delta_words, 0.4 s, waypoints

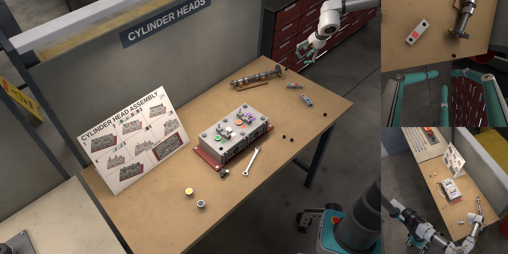R 502 988 1306, -10 91 41, -7 -42 91, 33, tips 0 -23 199, 20 11 199, -20 11 200. Base. Camera 1952, -8 75 66, 99 10 0

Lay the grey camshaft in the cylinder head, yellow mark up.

R left 153 down 36 near 47 tipaway 17 ccw 1 tipleft 5 close 1t500499500i499499500m500500500 B500500500
